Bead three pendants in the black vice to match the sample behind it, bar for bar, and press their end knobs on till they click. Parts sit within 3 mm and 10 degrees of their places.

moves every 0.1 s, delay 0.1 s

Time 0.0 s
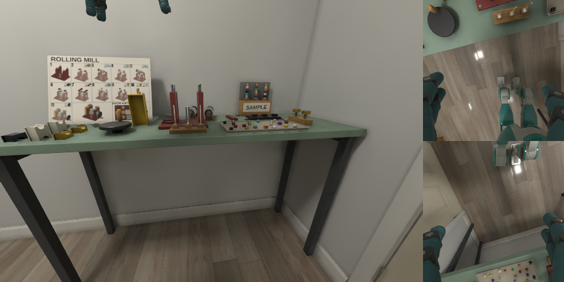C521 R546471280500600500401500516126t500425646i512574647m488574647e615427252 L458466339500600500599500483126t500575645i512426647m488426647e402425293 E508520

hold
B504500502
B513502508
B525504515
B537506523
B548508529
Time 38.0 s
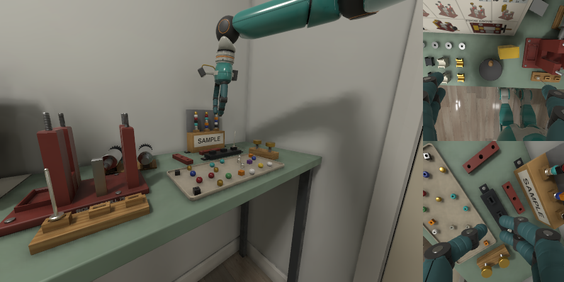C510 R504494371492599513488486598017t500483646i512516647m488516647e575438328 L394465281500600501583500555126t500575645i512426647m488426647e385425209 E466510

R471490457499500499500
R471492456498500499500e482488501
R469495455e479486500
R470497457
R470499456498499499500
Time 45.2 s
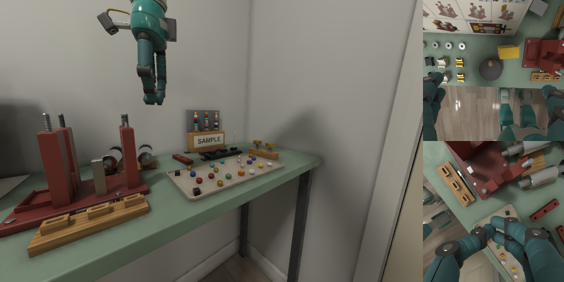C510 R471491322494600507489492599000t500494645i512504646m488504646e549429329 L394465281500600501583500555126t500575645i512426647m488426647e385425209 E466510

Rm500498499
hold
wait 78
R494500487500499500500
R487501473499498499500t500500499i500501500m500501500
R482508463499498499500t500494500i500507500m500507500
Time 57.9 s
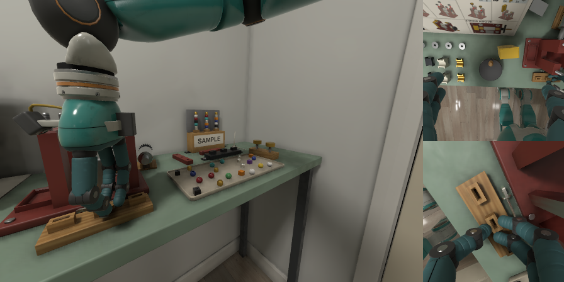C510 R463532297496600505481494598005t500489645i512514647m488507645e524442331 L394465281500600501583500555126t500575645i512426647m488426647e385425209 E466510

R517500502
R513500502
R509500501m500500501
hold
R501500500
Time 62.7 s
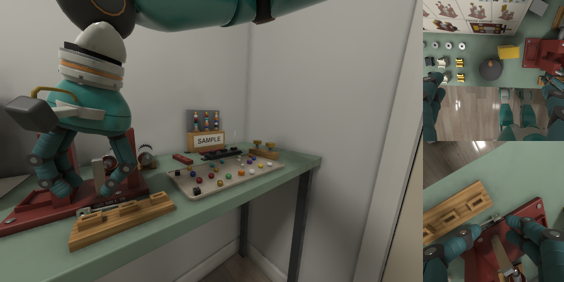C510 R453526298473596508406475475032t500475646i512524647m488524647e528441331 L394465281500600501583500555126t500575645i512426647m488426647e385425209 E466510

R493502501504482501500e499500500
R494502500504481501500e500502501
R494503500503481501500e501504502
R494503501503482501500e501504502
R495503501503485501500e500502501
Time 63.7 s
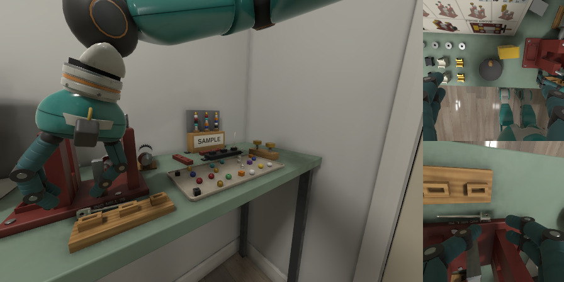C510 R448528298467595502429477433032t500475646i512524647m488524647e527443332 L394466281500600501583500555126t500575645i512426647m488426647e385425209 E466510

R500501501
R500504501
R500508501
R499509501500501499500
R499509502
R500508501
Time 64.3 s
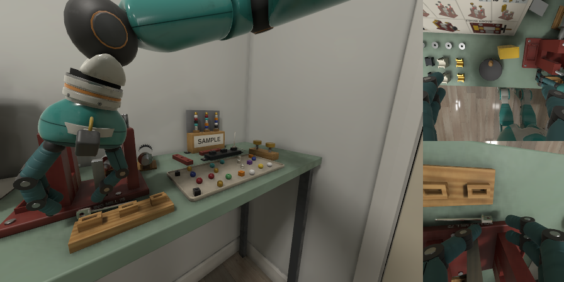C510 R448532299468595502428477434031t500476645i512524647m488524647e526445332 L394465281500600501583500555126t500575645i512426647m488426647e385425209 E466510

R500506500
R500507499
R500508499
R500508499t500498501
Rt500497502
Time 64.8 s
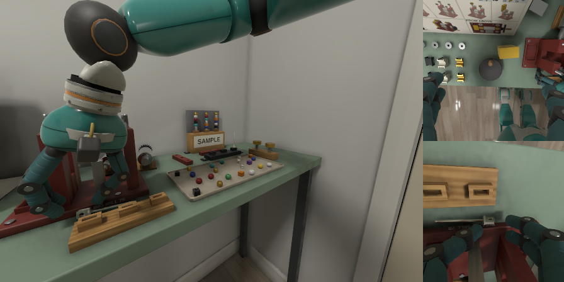C510 R448533300468595503428478434029t500478644i512524647m488524647e526446332 L394466281500600501583500555126t500575645i512426647m488426647e384425209 E466510

Rt500496502
hold
R499506499t500490502i500504499m500504500
R499502499t500480502i500513499m500513500
R500498499t500468501i500521500m500521500
R501495500t500456498i500526500m500526500
R501495501t500452494i500528500m500528500
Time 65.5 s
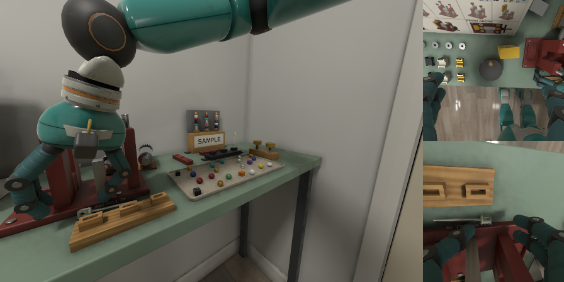C510 R448531299468595502428478434084t500446645i512546647m488546647e526445332 L394465281500600501583500555126t500575645i512426647m488426647e385425209 E466510

R499497500t500452488i500525500m500525500
R497498499500500500500t500469490i500522500m500522500
R497497497501500499500t500498502i500515499m500515499
R497497496502500499500t500511507
R497498496502499499500t500515509
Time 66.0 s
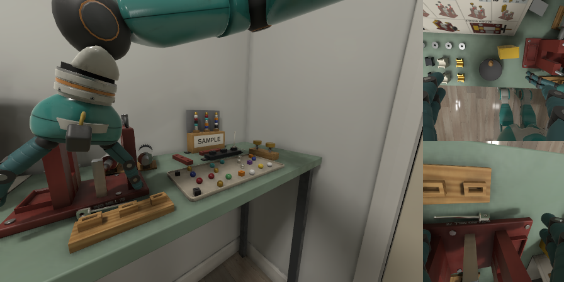C510 R447529298469595504428479434126t500416641i512573647m488573647e524444331 L394465281500600501583500555126t500575645i512426647m488426647e385425209 E466510

R497498497i500501500
R497498497501500499500
R497499497501500499500
R496499497501500499500
R497499497502500498500
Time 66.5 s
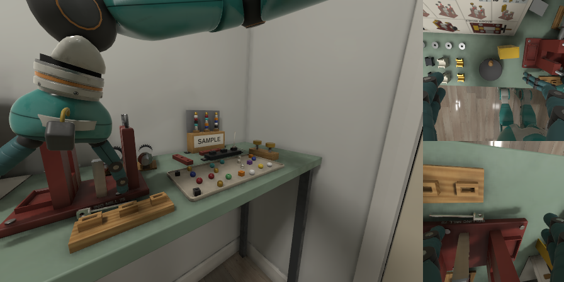C510 R445529296472596506428483433126t500425646i512574646m488574647e521443330 L394465281500600501583500555126t500575645i512426647m488426647e385425209 E466510

R497500497
R497500497501500499500
R497500497501500499500e492494494
R497500497502500499500e491496494
R496500497502500499500e492499496
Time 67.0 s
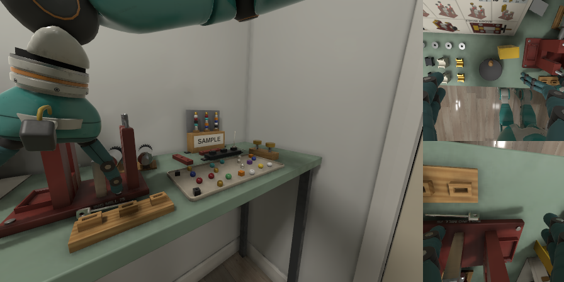C510 R443529295474596509428487432126t500425646i512574646m488574647e516441327 L394465281500600501583500555126t500575645i512426647m488426647e385425209 E466510

R497500497501500499500
R497501497501500499500
R497502497502500499500
R497501497502500499500
R497501496501500499500
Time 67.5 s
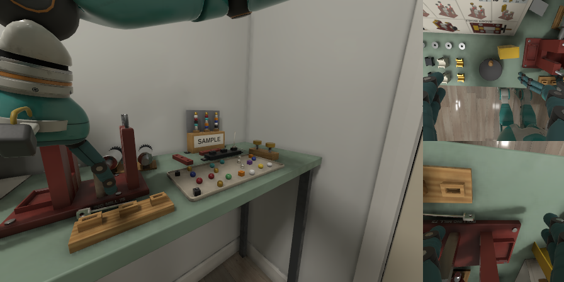C510 R442529293476596511427490432126t500425646i512574646m488574647e513441325 L394466281500600501583500555126t500575645i512426647m488426647e385425209 E466510

R497501497501500499500
R497502497502500498500
R497502497
R497502497501500499500
R497503497501500499500
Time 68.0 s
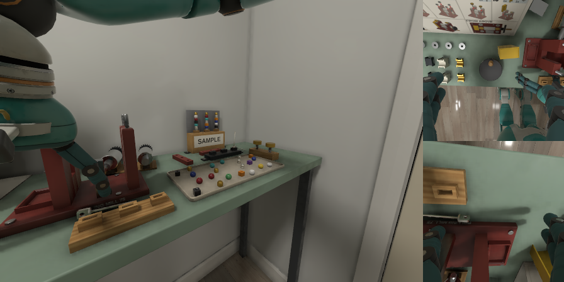C510 R440530292478597514427493432126t500425646i512574646m488574647e509441323 L394466281500600501583500555126t500575645i512426647m488426647e385425209 E466510

R497503497502500499500
R497503497502500499500
R497502497
R498501498
R499501499500500499500
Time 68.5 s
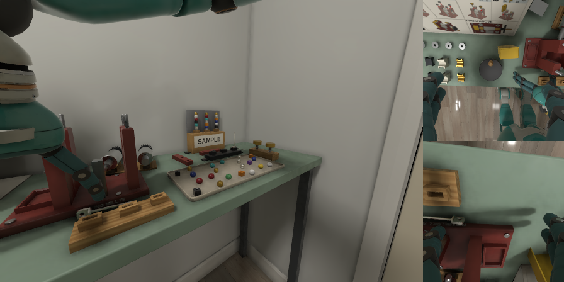C510 R439531290480597516427496432126t500425646i512574646m488574647e505442321 L394466281500600501583500555126t500575645i512426647m488426647e385425209 E466510

hold
R500500500
hold
R500502500500499501500
R501504499
R501506499
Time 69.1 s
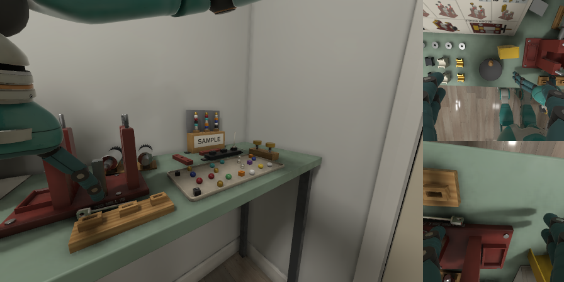C510 R439532290479597516428496431126t500425646i512574646m488574647e505443321 L394466281500600501583500555126t500575645i512426647m488426647e385425209 E466510

R500505500
R500504500
R500503500
R501503500
R500500500
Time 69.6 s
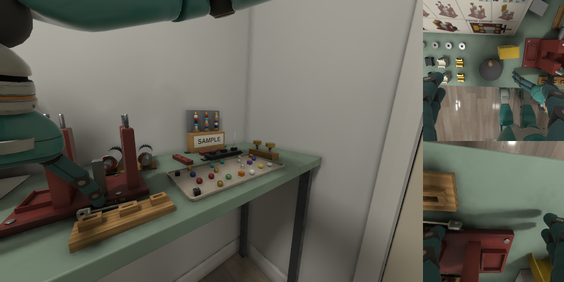C510 R439534290479597516428496431126t500424645i512574646m488574647e504444321 L394465281500600501583500555126t500575645i512426647m488426647e385425209 E466510

hold
hold
hold
hold
hold
R502500500
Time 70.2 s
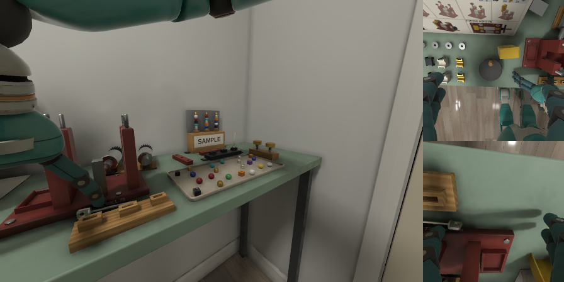C510 R439534290479597516428496431126t500425645i512574646m488574647e505444321 L394466281500600501583500555126t500575645i512426647m488426647e385425209 E466510

hold
R501501499
R501503499
R501504500
R500503500
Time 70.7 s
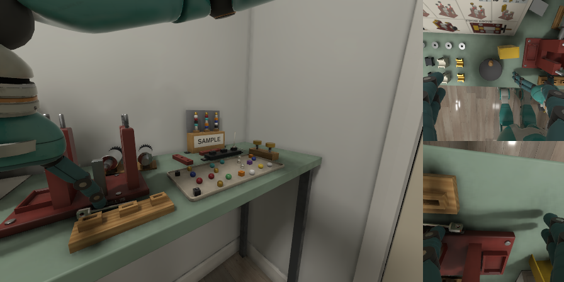C510 R440535290479597516428496431126t500425645i512574646m488574647e505444322 L394466281500600501583500555126t500575645i512426647m488426647e385425209 E466510

hold
hold
R501501499
R502501497
R503501496t500501500
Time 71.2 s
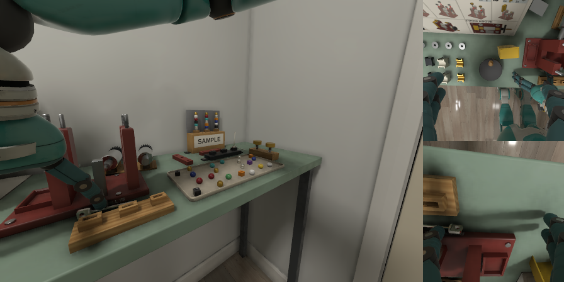C510 R440535289480597516428496431126t500424645i512574646m488574647e504444321 L394466281500600501583500555126t500575645i512426647m488426647e385425209 E466510

R502501496
R502500497
R502500497
R502500497t500502501
R502500496
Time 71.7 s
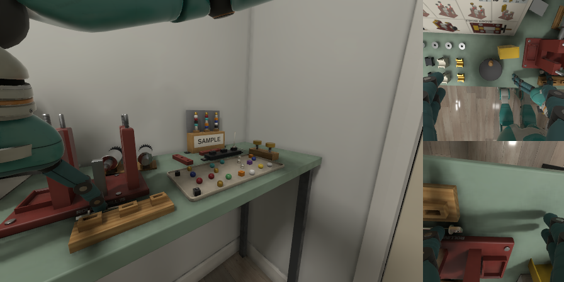C510 R441535287480597516428496431126t500425645i512574646m488574647e504444321 L394466281500600501583500555126t500575645i512426647m488426647e385425209 E466510

R502500497
Rt500499500
Rt500499500
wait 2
R499499502
R497497503
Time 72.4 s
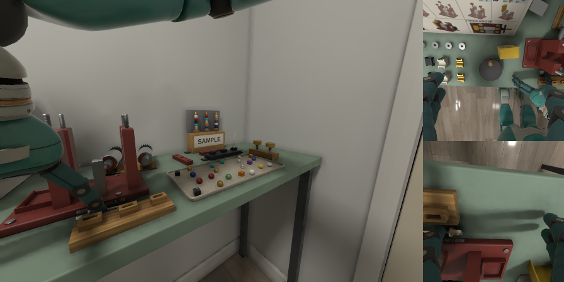C510 R442535286479597516428496431126t500425646i512574646m488574647e504444321 L394466281500600501583500555126t500575645i512426647m488426647e385425209 E466510

R495497505
R495498507
R496500507
R497502505
R498503502
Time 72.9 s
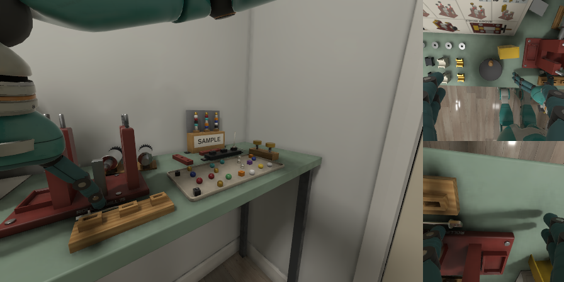C510 R440534289479597516428496431126t500425646i512574646m488574647e505444322 L394466281500600501583500555126t500575645i512426647m488426647e385425209 E466510

R499503500
R500504499
R500504499
R500503498
R500502497
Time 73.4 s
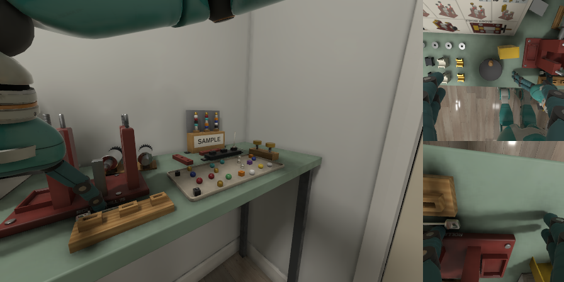C510 R439536289479597516428496431126t500425646i512574646m488574647e504446322 L394466281500600501583500555126t500575645i512426647m488426647e385425209 E466510

R499501496500499500500
R498500495
R497499494500498500500
R496499493499498501500
R496499492499498501500
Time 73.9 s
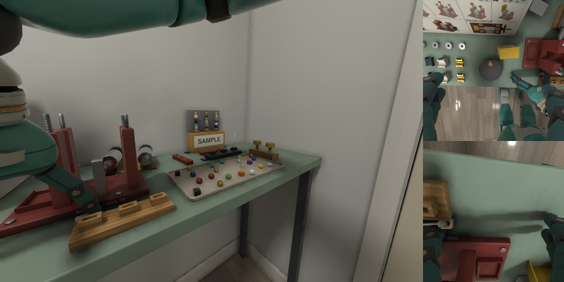C510 R438536287479597515429496429126t500425646i512574646m488574647e502446321 L394466281500600501583500555126t500575645i512426647m488426647e385425209 E466510

R496500491499497500500
R496500491500497500500e494499495
R496499492500498501500e495497495
R496499492499498501500
R496500492499497500500
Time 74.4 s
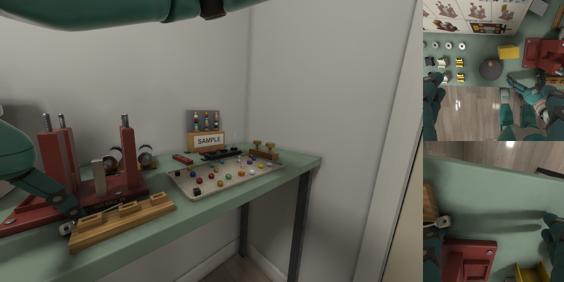C510 R436536282477596513433494426126t500425646i512574646m488574647e500446319 L394465281500600501583500555126t500575645i512426647m488426647e385425209 E466510

R496500492499497500500
R496499493
R497500494500498501500
R497500495500498501500
R499498499
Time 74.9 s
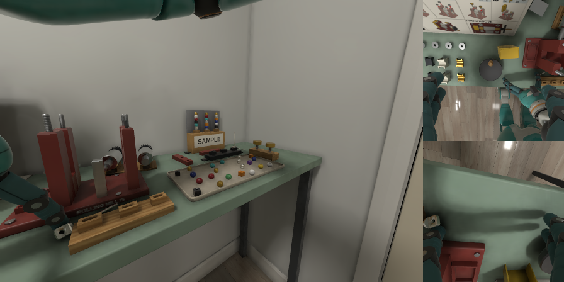C510 R434536278476596511436493424126t500425646i512574646m488574647e498446317 L394466281500600501583500555126t500575645i512426647m488426647e385425209 E466510

R500496502
R500490503
R500485502
R501489501
R501496500
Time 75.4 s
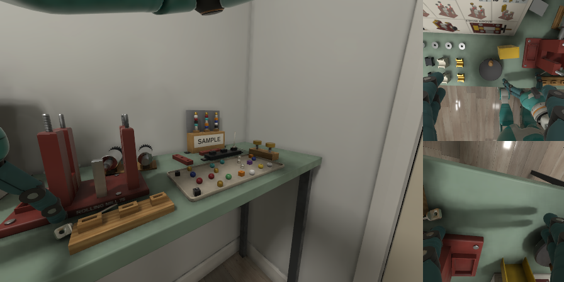C510 R434531279476596511436493423126t500425646i512574646m488574647e500444318 L394466281500600501583500555126t500575645i512426647m488426647e385425209 E466510

hold
hold
R505501501
R511501502499500499500
R513503505
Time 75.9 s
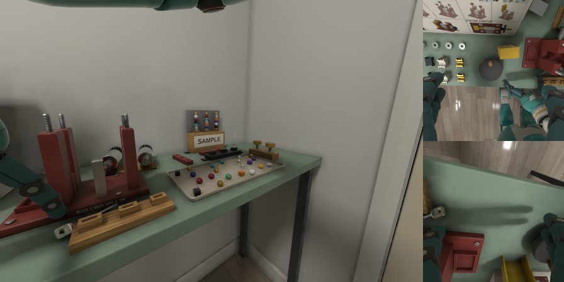C510 R435531279476596511436493423126t500425646i512574646m488574647e501444319 L394466281500600501583500555126t500575645i512426647m488426647e385425209 E466510

R510505507e507497504
R506507505e503500502
R502506501
R501505500
R500504500
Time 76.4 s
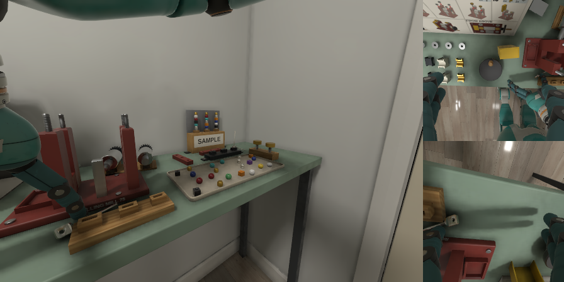C510 R439534281477597510436493423126t500425646i512574646m488574647e503444321 L394465281500600501583500555126t500575645i512426647m488426647e385425209 E466510

R500503499
R499501498
R498501496
R498501495t500501500
R498500494
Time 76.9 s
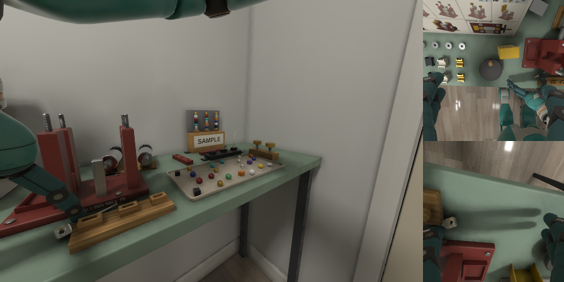C510 R439534280477597510436493423126t500424645i512574646m488574647e502445320 L394465281500600501583500555126t500575645i512426647m488426647e385425209 E466510

R497500493
R496500492
R496500492t500502500
R497500493
R498500495
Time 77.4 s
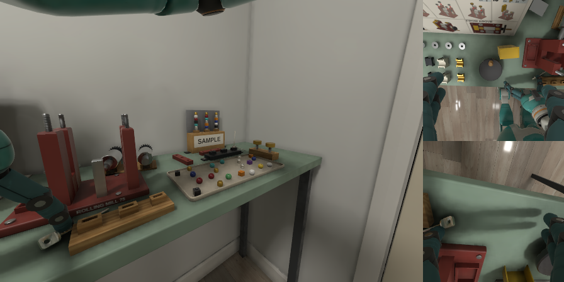C510 R437534276477597510436493423126t500425645i512574646m488574647e499445317 L394465281500600501583500555126t500575645i512426647m488426647e385425209 E466510

R498500496t500501501
R498500496
R499498498
R500496500
R500492501
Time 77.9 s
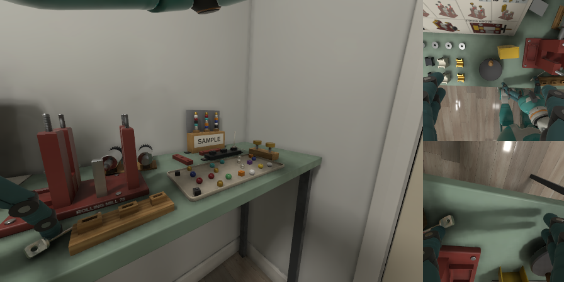C510 R436534274477597510436493423126t500426646i512574646m488574647e498445317 L394465281500600501583500555126t500575645i512426647m488426647e385425209 E466510

R500490501t500499500
R500493501
R500497500
hold
hold
